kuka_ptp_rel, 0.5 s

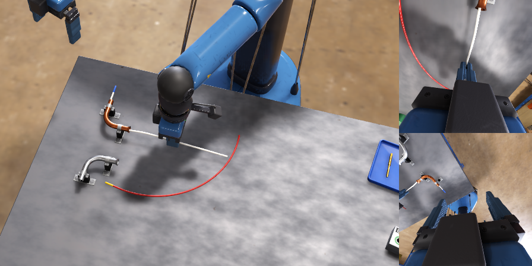R joints -5 26 88 0 -114 5, 576 -170 223, 0 0 -100, 0 -100 0, 94. L joints -7 24 57 1 -82 -61, 568 149 38, 0 -1 -100, -93 -38 0, 3. Torso joints 845. Base. Camera 1211 609 1368, -45 -27 -85, -58 81 4

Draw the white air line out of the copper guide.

R: PTP_REL {A1 0.12, A2 0.03, A3 -0.11, A4 0.05, A5 0.07, A6 -0.09}
L: PTP_REL {A1 5.90, A2 -4.94, A3 7.73, A4 -0.22, A5 -2.65, A6 6.64}
L: GRIP(0.0)
SET_base({forward -0.1, left 0.1, turn_left 0.05})
